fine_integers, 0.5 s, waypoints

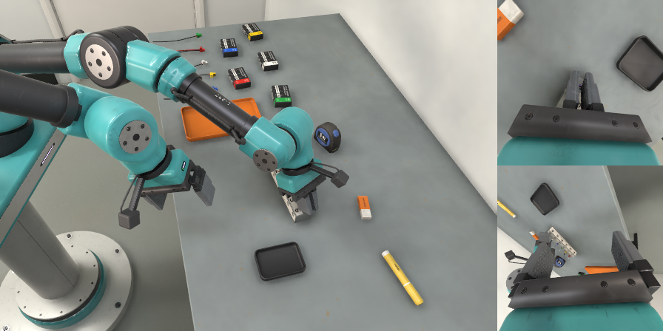R 633 -133 180, 38 5 -92, -92 4 -38, 94. L 881 -32 51, 34 -31 -89, -68 -74 -1, 8. Camera 779 -514 759, -5 63 -77, 99 12 4
63324,-13251,18042,-19575,20087,-3395,9355,88121,-3172,5116,27002,-10542,6635,794

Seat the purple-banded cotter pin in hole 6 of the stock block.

63325,-13263,18041,-19576,20086,-3394,9355,88121,-3172,5117,27002,-10539,6633,2293
